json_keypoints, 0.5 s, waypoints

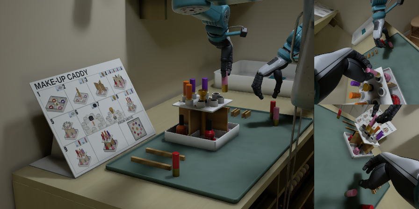R 305 -209 129, 0 0 -100, 83 55 0, 32, tips 15 23 125, 24 71 126, 6 71 126. L 390 -25 241, 0 0 -100, -27 96 0, 13, tips 15 -32 125, 25 -58 125, 7 -61 125. Base. Camera -208 1301 562, 52 -80 -28, -84 -54 -2
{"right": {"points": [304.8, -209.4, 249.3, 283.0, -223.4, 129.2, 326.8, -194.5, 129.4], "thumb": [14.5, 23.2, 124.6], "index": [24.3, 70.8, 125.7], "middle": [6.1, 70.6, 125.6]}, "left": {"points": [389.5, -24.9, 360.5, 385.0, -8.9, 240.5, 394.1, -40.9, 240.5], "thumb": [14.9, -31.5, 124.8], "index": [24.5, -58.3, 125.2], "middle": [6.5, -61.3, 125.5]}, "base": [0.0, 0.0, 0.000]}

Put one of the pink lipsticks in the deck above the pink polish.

{"right": {"points": [281.6, -243.1, 217.3, 258.9, -256.0, 97.2, 304.7, -229.8, 97.4], "thumb": [14.7, 23.0, 124.6], "index": [24.2, 70.9, 125.7], "middle": [6.1, 70.7, 125.6]}, "left": {"points": [430.9, -52.6, 351.0, 427.8, -42.9, 231.0, 434.6, -61.7, 231.0], "thumb": [15.8, -37.4, 123.6], "index": [23.7, -54.8, 124.0], "middle": [6.4, -59.8, 124.7]}}
